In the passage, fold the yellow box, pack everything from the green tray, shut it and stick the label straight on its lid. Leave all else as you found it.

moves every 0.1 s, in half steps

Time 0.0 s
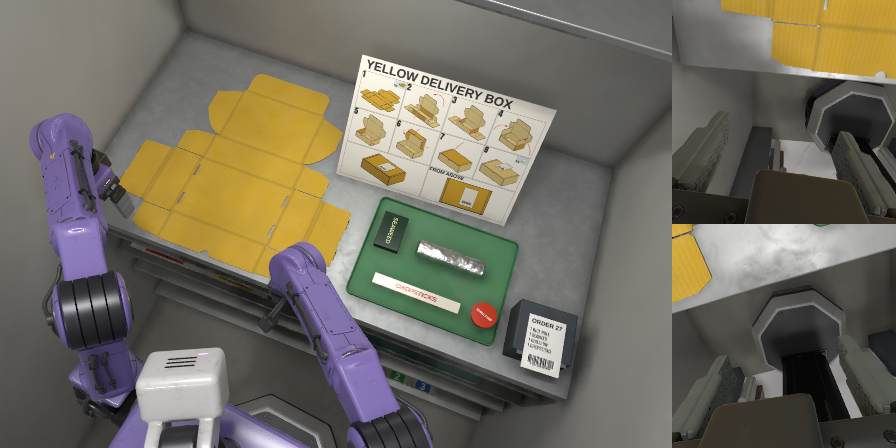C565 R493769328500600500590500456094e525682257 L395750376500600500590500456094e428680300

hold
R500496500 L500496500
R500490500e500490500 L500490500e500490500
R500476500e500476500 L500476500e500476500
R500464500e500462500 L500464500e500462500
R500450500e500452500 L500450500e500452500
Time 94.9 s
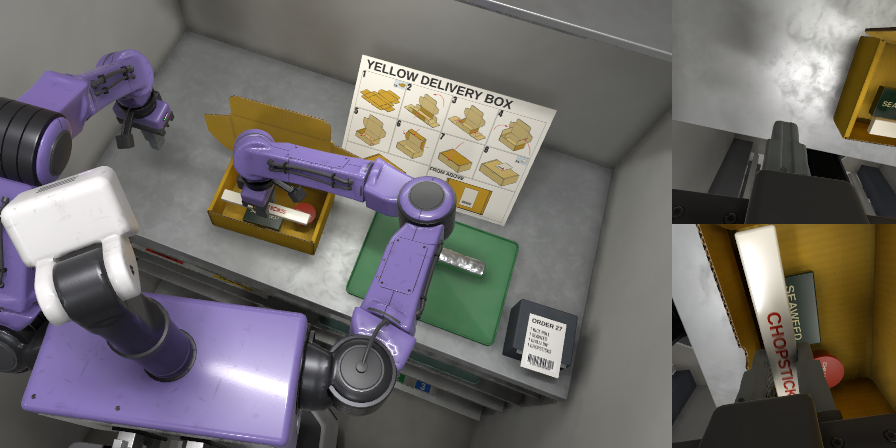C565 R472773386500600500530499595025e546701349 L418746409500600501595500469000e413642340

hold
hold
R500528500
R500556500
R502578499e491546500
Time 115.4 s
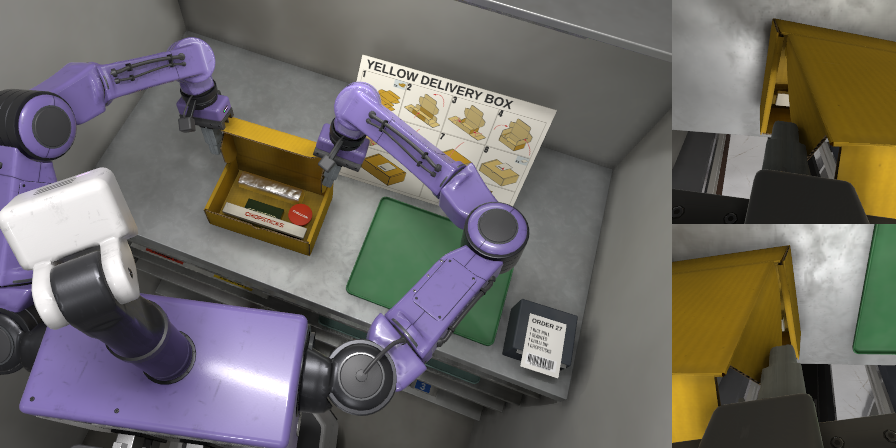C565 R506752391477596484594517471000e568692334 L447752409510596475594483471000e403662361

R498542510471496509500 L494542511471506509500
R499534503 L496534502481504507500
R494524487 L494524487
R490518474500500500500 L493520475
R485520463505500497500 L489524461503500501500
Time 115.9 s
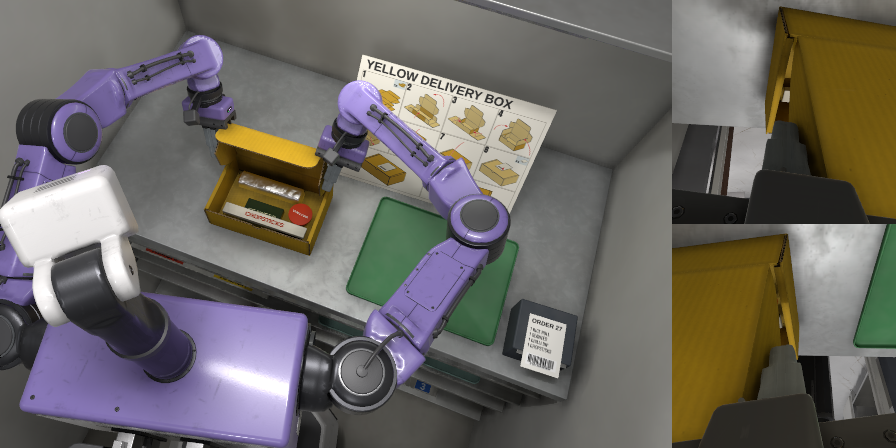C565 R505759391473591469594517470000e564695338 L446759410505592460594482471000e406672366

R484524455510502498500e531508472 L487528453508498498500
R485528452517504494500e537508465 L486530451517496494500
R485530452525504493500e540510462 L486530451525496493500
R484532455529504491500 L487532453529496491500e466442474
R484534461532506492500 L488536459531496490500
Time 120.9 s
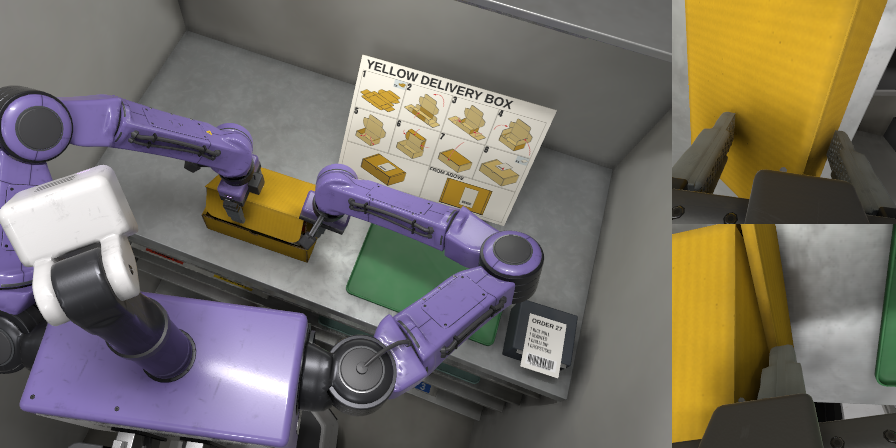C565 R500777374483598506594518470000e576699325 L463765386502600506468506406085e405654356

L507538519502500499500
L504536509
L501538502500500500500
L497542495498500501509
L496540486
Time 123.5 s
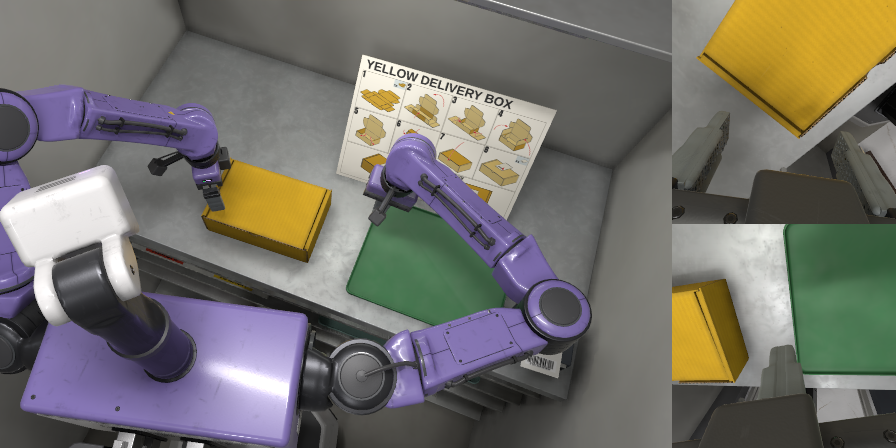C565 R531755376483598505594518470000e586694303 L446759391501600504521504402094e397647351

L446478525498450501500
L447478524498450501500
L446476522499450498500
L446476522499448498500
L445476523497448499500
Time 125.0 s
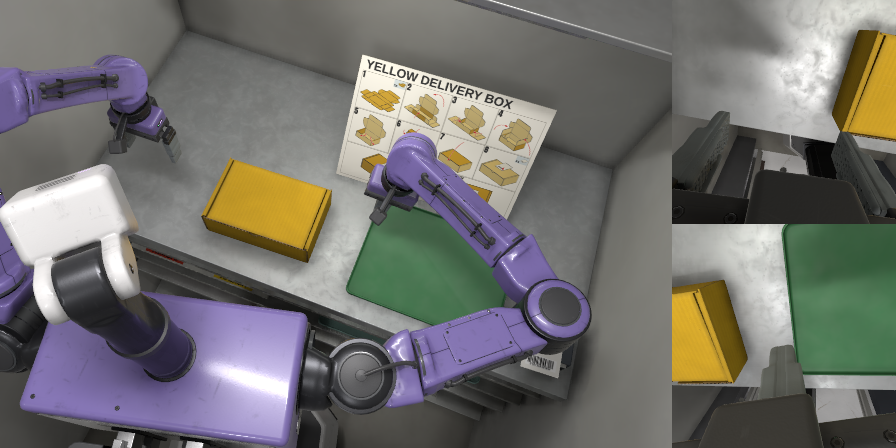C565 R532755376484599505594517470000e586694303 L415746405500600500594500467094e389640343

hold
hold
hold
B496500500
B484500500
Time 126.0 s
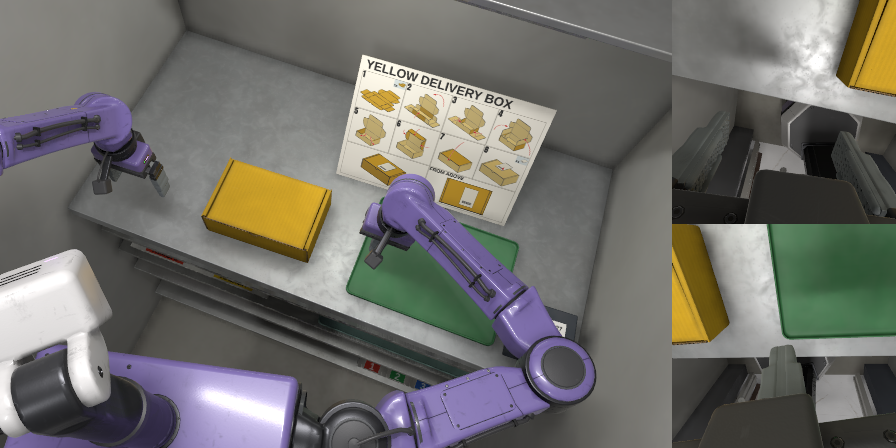C565 R529755353484598506594517471000e584694282 L412745382501600501595500468094e386640322

B486500500
hold
hold
hold
hold
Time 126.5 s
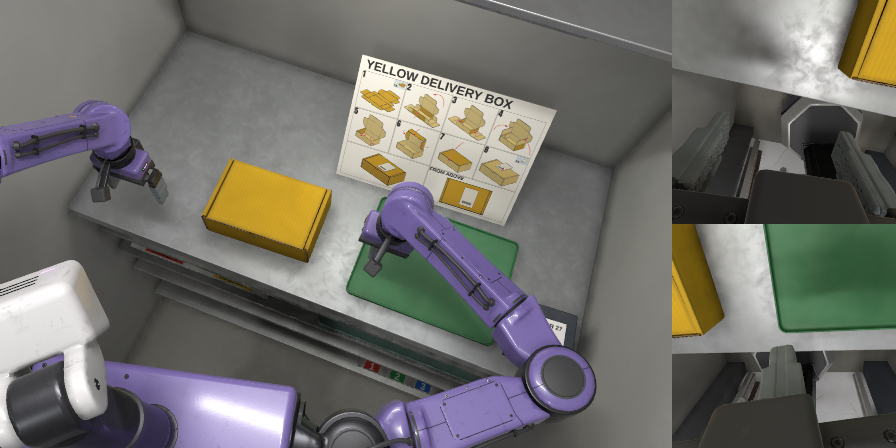C565 R529756352484599505594517470000e583694278 L412746381500600500595500468094e386640318

hold
hold
hold
R525502486502488490500
R548502465502476481500
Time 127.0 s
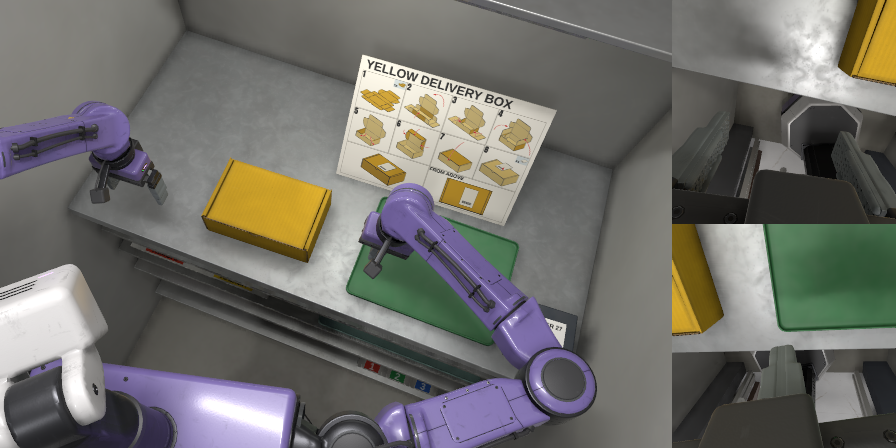C565 R529756352484599505594517471000e583694278 L412746380500600500595500468094e386640318

R567502449505468473500
R576502445504464472500
R579504446505464469500
R580504448505462469540
R580502448505462469540
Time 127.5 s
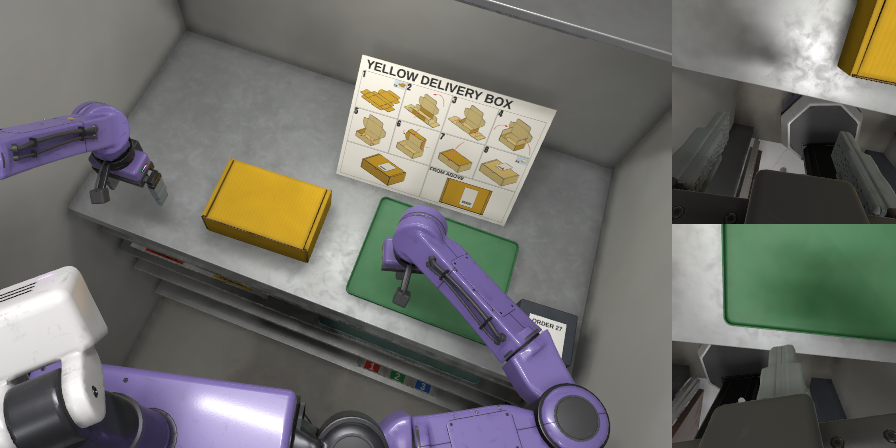C565 R544756341502600508600499495013e586696265 L412746380500600500595500468094e386640318

R580502448505462469538
R580502448504462470500
R580502450504462470500
R583502455503464468500
R584502462505464467500
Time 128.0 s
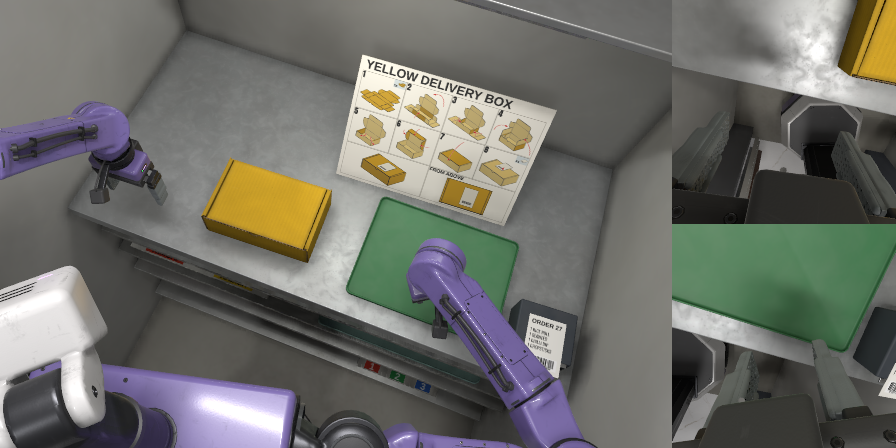C565 R560756331519597514595478520051e586699248 L412746380500600500595500468094e385640318

R584500468505464469500
R585500474505462469500e479510421
R587500480505462469500e477510420
R588500481505462469500
R587502480505462469500
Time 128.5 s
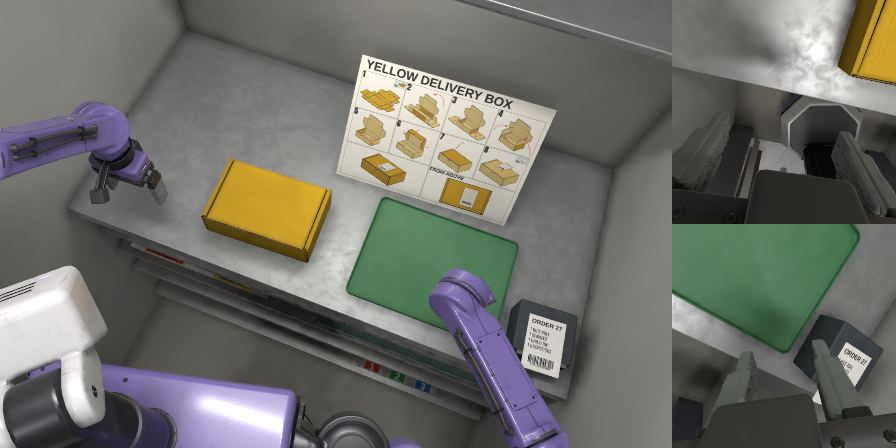C565 R577757326534591525581458542051e582702232 L412746380500600500595500468094e386640318

R586504476505462469500
R583508470505462469500
R578512464505464469500
R572518456507462468500
R565524446507462468500
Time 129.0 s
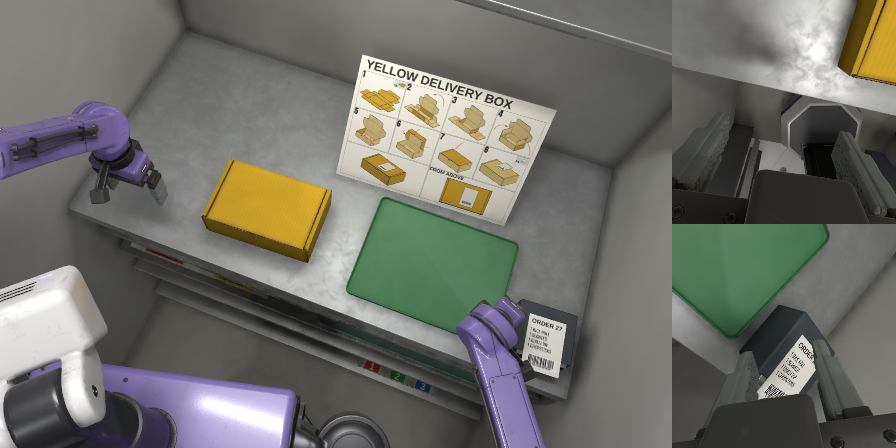C565 R593759320544581538557442558051e573705216 L412746380500600500595500468094e386640318

R558530429507462468500
R549534416505464469500e407482404
R543540401504466472500e407456413
R536542397504470476500e414444427
R525530420503480483500e435458450
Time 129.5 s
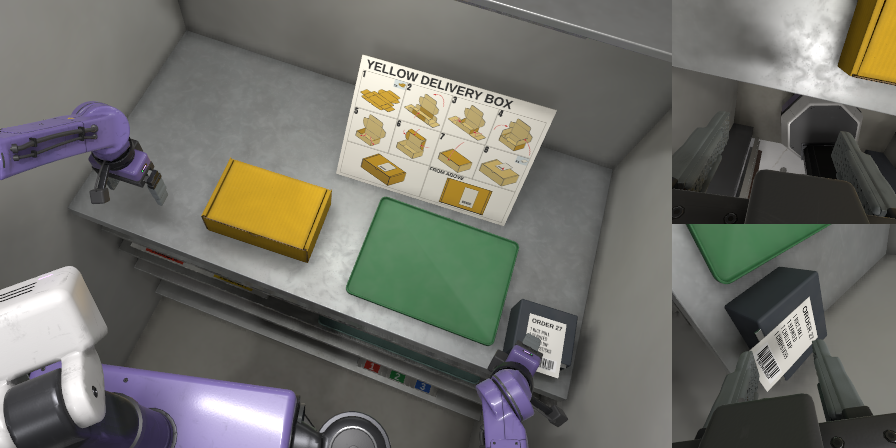C565 R602765306548572551532432566051e556701198 L412746380500600500595500468094e386640318

R511516453502488490500e465472477
Re484488490
hold
hold
hold
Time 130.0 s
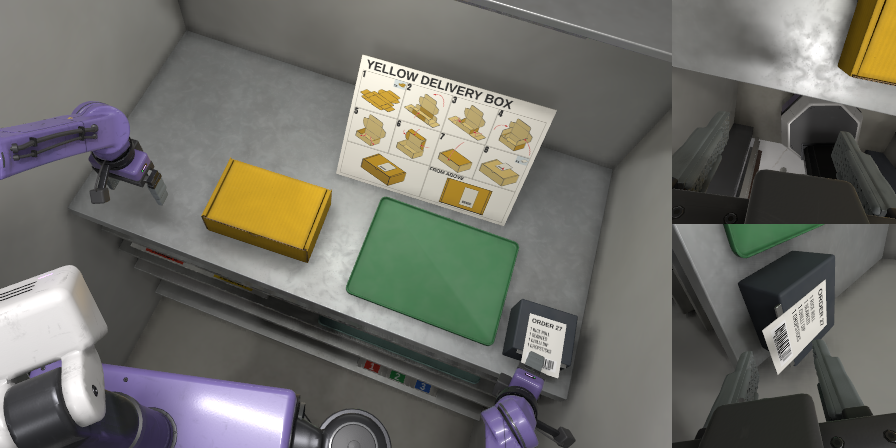C565 R604768298548568555523429567051e551698195 L412746380500600500595500468094e386640318

R509510509
R516522517500498500500
R522530525
R523532527500496500500
R520528524
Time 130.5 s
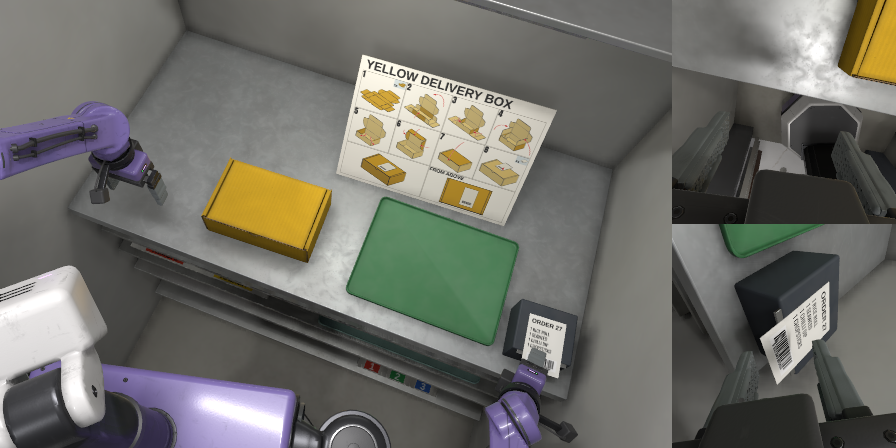C565 R607772301547568556522429567051e555701198 L412746380500600500595500468094e386640318

R515522517
R509512511
R504506505
hold
R500500500500500500460
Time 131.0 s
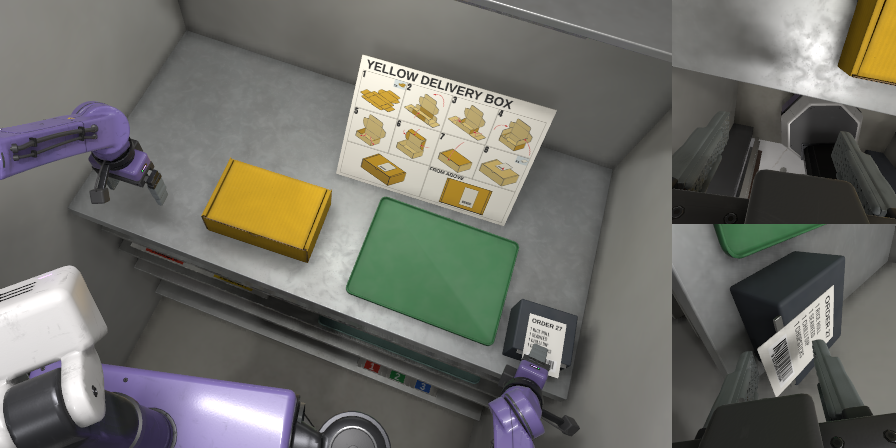C565 R609775304547568556521429568051e558703200 L412746380500600500595500468094e386640318

R500500500500500500460
R500500500500500500470
hold
hold
hold
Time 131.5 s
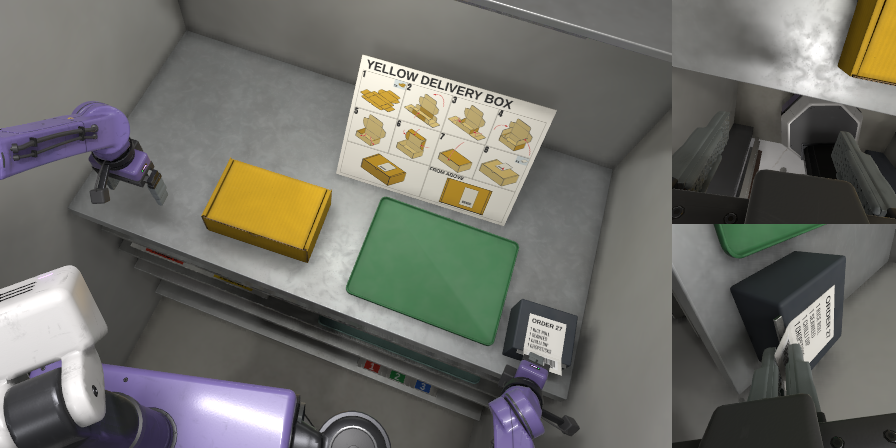C565 R609775304547568556521430568010e558703200 L412746380500600500595500468094e386640318

hold
hold
hold
hold
hold
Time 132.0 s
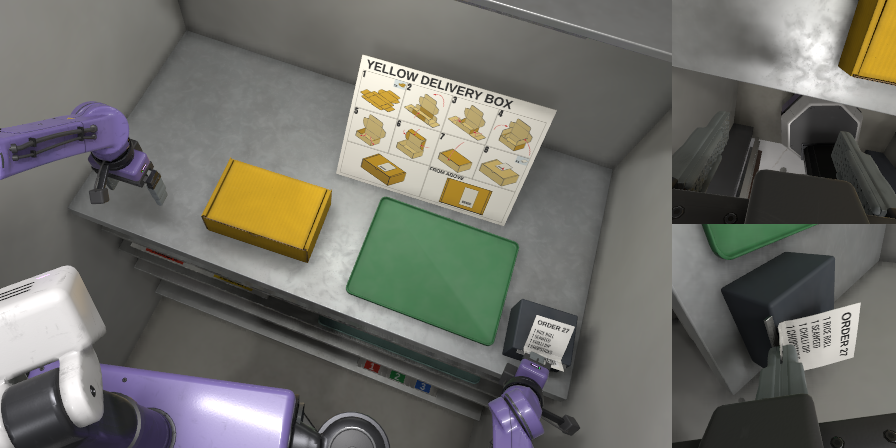C565 R610773305548566558521427565000e557704200 L412746380501600500595500468094e386640318

R497472508
R496430524
R486392546
R472382564
R458392581
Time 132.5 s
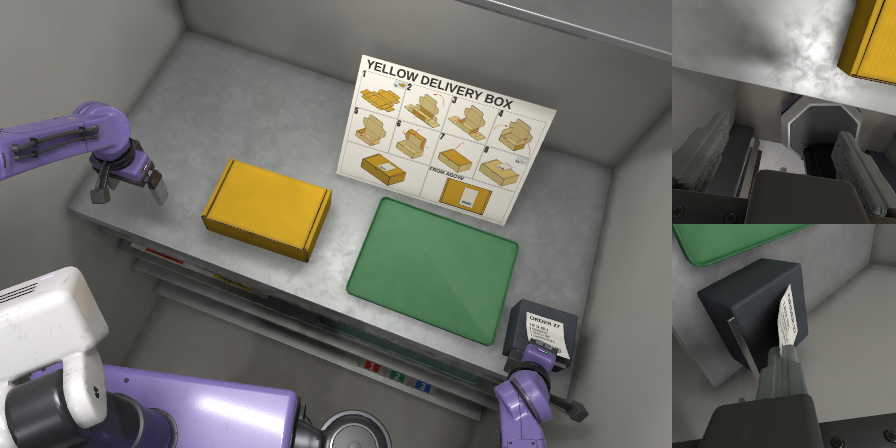C565 R609763308547568556522429567000e560697202 L412746380500600500595500468094e386640318

R447408595
R437432606
R428454612
R418474615
R409488613
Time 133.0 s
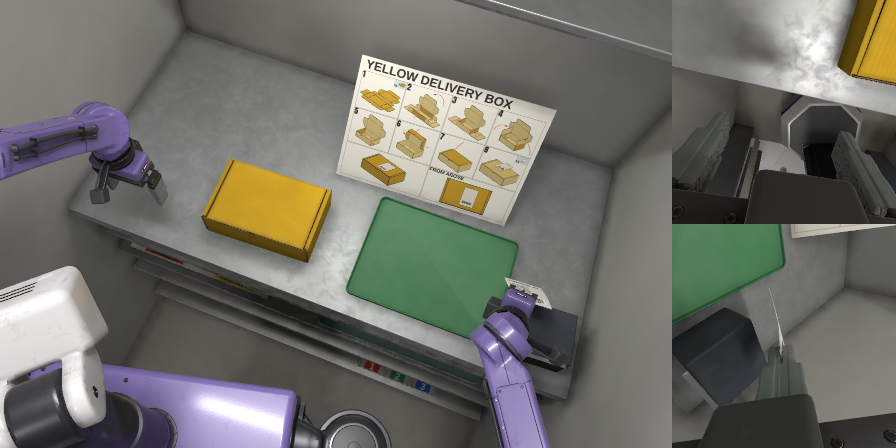C565 R596747330547568556522430568000e574697216 L412746380500600500595500468094e386640318

R398496604
R390500597
R384502587
R375502577
R369504565
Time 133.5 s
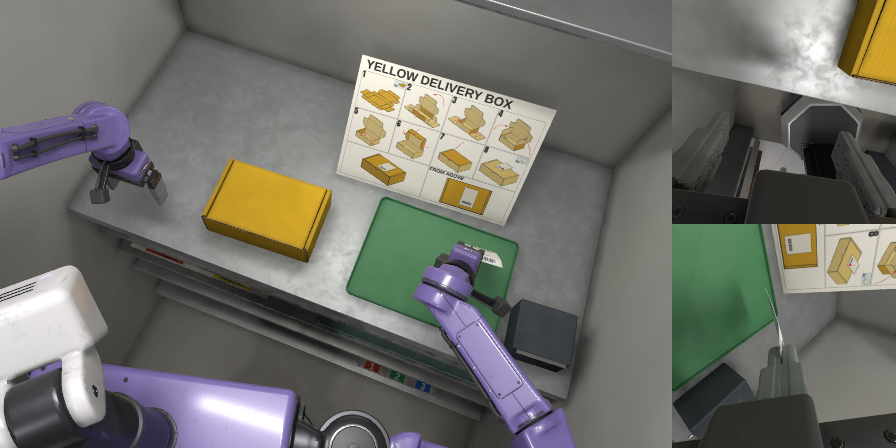C565 R575747349547568556522430568000e585698244 L412746380500600500595500468094e386640318

R365502556502502499500
R359504543
R357502535
R356502527e469502653
R356502527e458504652
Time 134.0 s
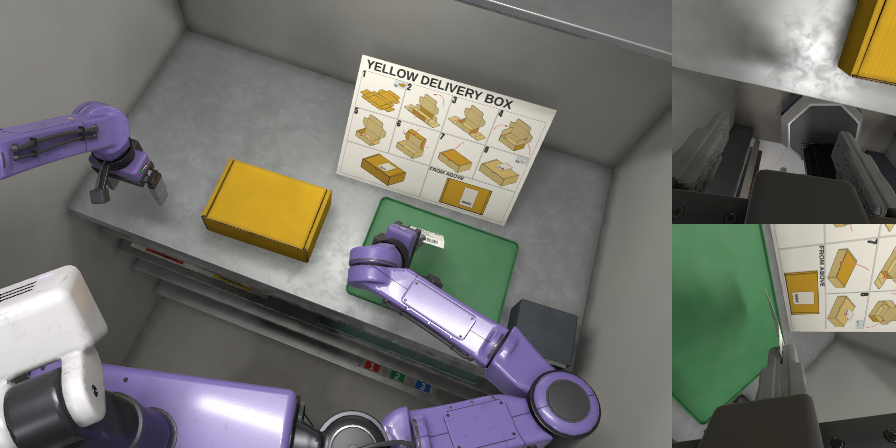C565 R547748358548568556522429567000e584698274 L412746380500600500595500468094e386640318

R356504531e442508652
R358504541
R362504550
R365502560
R368502567e392496620
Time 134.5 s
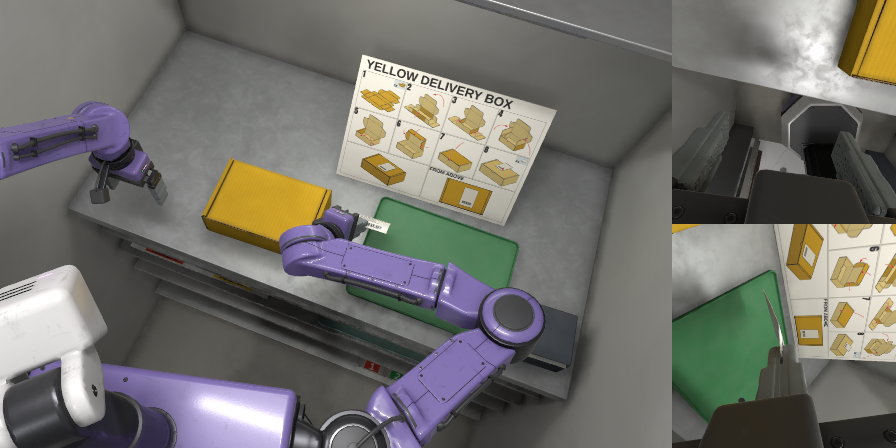C565 R520749367548568556522429567000e570698304 L412746380500600500595500468094e386640318

R372502572e386502606
R373504574e383506591
R372504572499500503500e380508579
R371506568e373512569 Le501498502
R368510563e372514557
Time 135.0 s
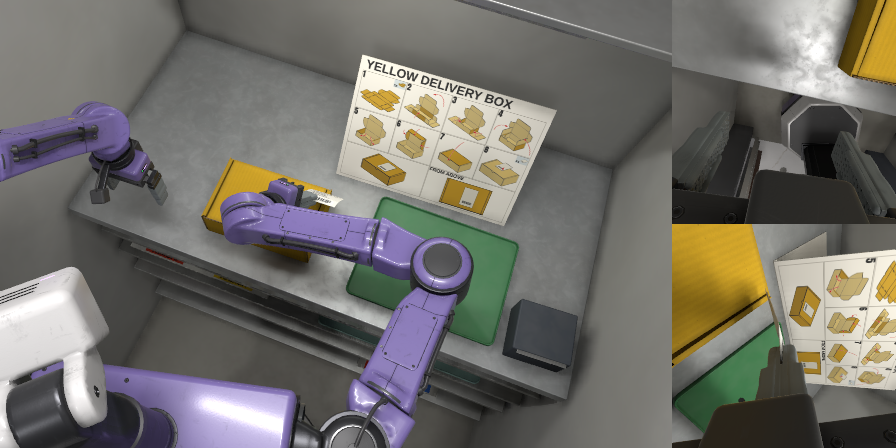C565 R495749381549568555523429567000e546699323 L412746380500600500595500468094e385641318

R365512556e365518547
R370516549e366522535
R405512533
R447508518
R479504507
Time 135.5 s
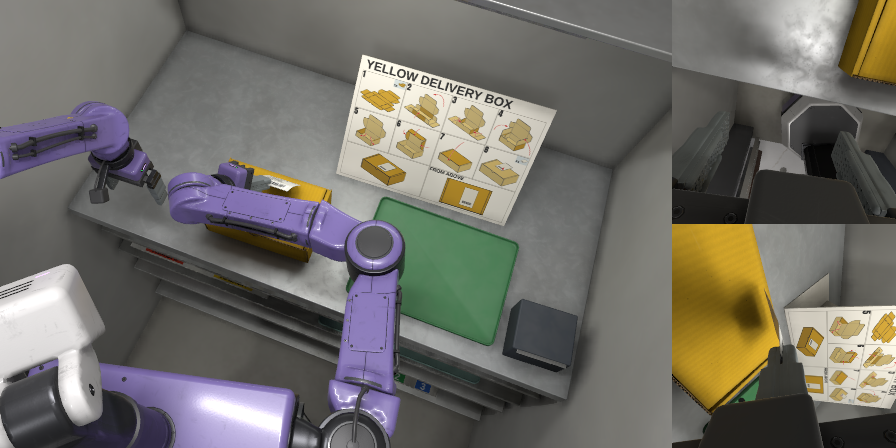C565 R473751390549568555523430567000e524702329 L412746380500600500595500468094e386640318

hold
R500500500
hold
R500502500
R500512500
